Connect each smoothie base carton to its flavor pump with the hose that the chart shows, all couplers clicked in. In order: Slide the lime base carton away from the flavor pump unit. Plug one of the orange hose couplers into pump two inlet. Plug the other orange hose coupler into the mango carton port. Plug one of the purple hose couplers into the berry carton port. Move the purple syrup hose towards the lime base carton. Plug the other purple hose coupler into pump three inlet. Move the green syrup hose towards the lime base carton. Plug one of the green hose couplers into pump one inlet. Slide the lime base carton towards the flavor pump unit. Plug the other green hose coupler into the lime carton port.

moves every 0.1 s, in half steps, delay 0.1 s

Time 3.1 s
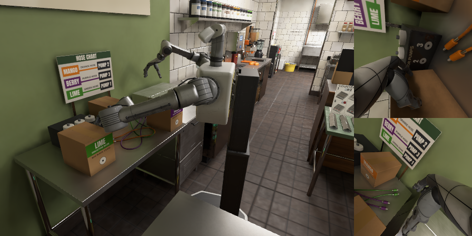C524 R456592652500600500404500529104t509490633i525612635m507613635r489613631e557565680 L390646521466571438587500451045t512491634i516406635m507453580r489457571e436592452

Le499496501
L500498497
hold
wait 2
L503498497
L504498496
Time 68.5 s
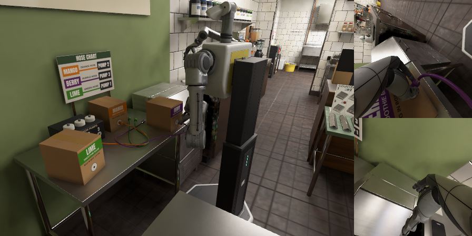C524 R531567710500600500424500565104t509490633i525612635m507613635r489613631e634540695 L512664597439578508455474414005t516465634i517434636m507451568r489453560e529637491

L494502492t508472488
L494498492t508472488
L496494496t508472488
L496490502t508472489
L495492503t507472489
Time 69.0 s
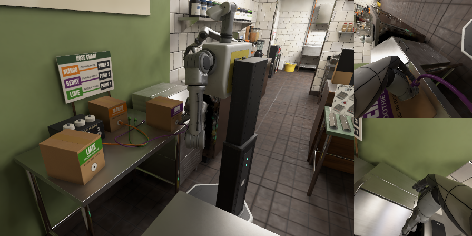C524 R531567710500600500424500565104t509490633i525612635m507613635r489613631e634540695 L511664597439579509455474415005t516464634i518434636m507451568r489453560e528637490

L493494505t508472489
Lt508472489
L493498502t508472488
Lt508472488
Lt508472488
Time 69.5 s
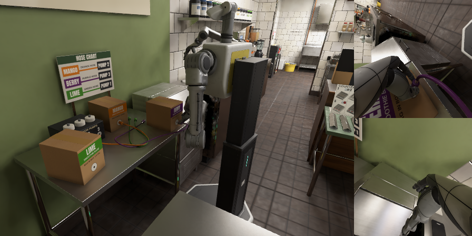C524 R531567710500600500424500565104t509490633i525612635m507613635r489613631e634540695 L511663597439579508455474415005t516464634i518434636m507451568r489453560e528638491

Lt508472489
Lt508472489
Lt508472489
L494498500t508472489
L496500499t508472489
Lt509472489
L497496497t509472489
L500494497t509472489
Lt509472489
